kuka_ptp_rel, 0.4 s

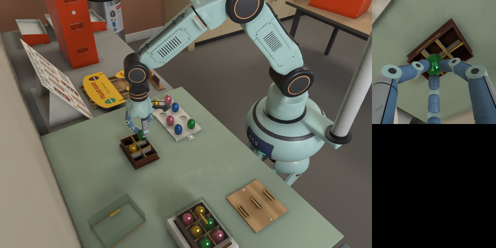R joints 20 26 94 5 50 -43, 477 -174 101, 1 0 -100, 93 36 1, 17, tips 0 -16 146, 15 9 146, -14 8 146. Torso joints 214. Base. Camera 759 506 800, -42 -61 -68, -84 55 3

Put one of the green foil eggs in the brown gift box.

PTP_REL {A1 -0.13, A2 2.27, A3 1.32, A4 0.23, A5 -3.60, A6 -0.25}
GRIP(2.8)
